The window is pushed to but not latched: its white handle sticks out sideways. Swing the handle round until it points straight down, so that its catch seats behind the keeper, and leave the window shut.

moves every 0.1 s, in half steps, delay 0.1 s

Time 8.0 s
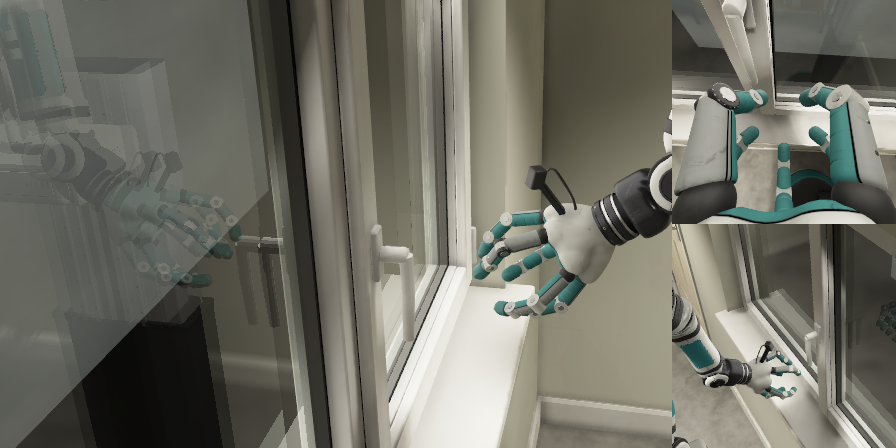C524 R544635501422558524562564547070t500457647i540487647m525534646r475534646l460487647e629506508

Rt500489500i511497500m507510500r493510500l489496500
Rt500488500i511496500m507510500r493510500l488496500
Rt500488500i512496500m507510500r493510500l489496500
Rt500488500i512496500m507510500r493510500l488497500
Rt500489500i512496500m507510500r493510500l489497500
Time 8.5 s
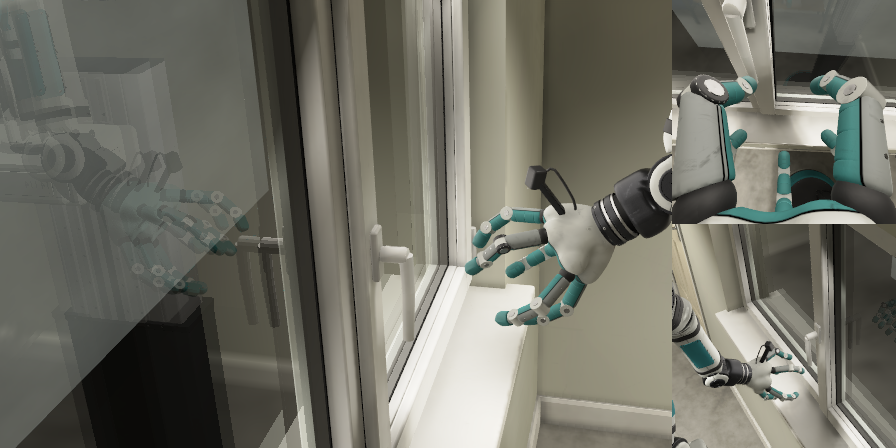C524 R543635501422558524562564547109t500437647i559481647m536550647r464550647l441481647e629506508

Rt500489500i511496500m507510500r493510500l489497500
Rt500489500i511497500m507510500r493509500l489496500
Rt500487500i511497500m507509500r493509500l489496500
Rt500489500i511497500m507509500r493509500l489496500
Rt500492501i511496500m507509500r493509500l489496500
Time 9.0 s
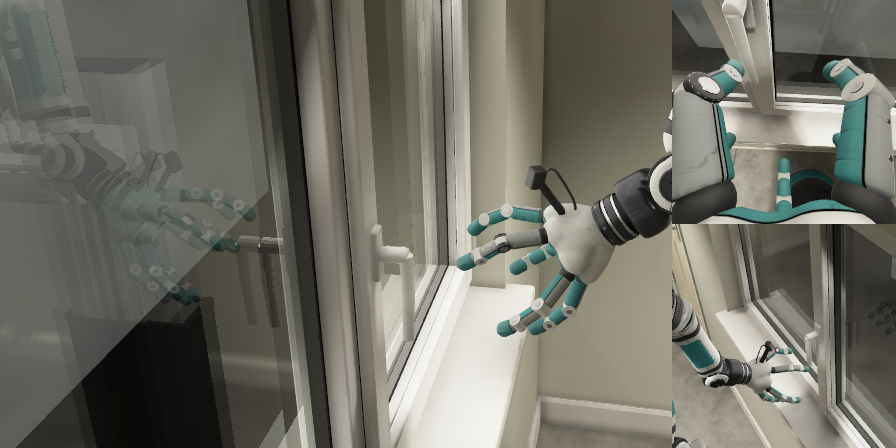C524 R543635501422558524562564547145t500419647i576476647m547565647r453564647l424475647e629506508

Rt500493500r495507500
Rl496499500
Ri501500500
hold
hold
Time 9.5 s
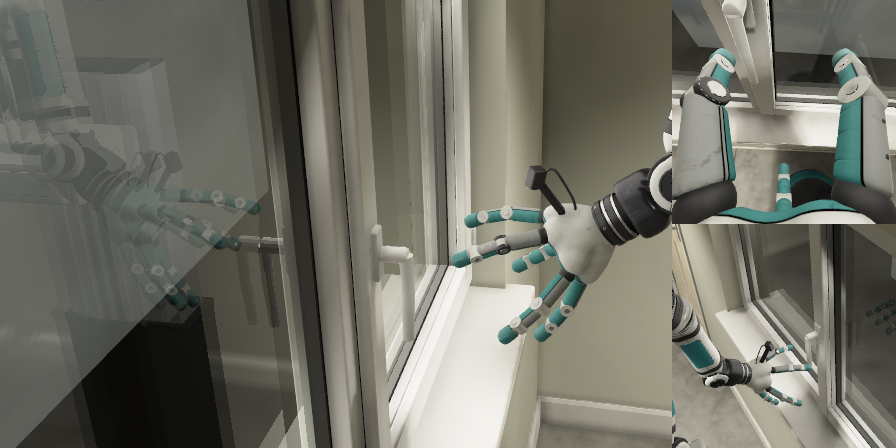C524 R543635501422558524562564547159t500410647i585472647m553573647r447573647l415472647e629506508

hold
hold
hold
hold
hold
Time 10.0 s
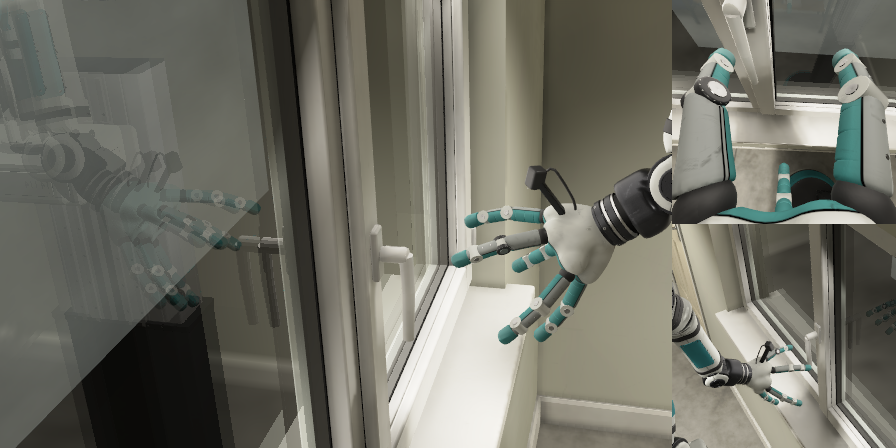C524 R543635501422558524562564547159t500410647i585472647m553573647r447573647l415472647e629506508

done
